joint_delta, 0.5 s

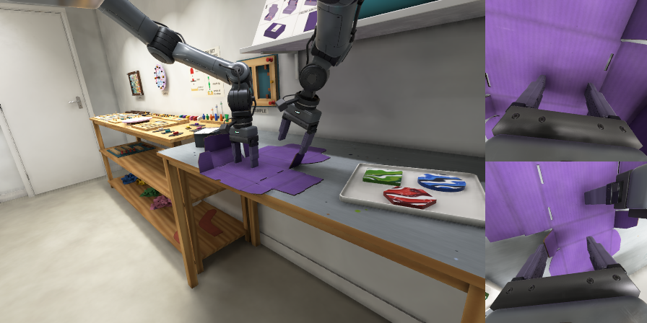R joints 47 32 -70 73 -61 -12 116, 489 -128 883, 0 38 -92, 0 92 38, 77. L joints 52 8 -93 63 -64 -29 140, 416 19 815, 0 0 -100, 0 100 0, 76. Torso joints 665. Base. Camera -107 -612 1083, 60 74 -31, 76 -65 -9

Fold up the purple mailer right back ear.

R475451510463547529475499 L494494495486515503489499 T498 B500500500
